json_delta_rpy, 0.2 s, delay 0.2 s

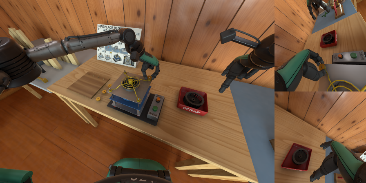R 438 -323 228, 0 0 -100, 82 -57 0, 96, tips 15 -12 123, 23 106 124, 6 106 126, -10 40 66, -22 39 60. L 524 -30 166, 2 1 -100, -21 98 0, 18, tips 17 -30 124, 24 -62 125, 6 -63 125, -10 -43 56, -22 -42 51. Base. Head 4 41. Camera 142 6 481, 66 5 -75, 7 -100 -1

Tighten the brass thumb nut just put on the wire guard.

{"left": {"position": {"x": 0.4, "y": 0.5, "z": 0.0}, "rotation": {"roll": 0.5, "pitch": -0.1, "yaw": -24.5}, "grip": 0.03, "thumb": {"thumb_x": -1.2, "thumb_y": 0.9, "thumb_z": -0.1}, "index": {"index_x": 0.1, "index_y": 1.2, "index_z": -0.9}}}
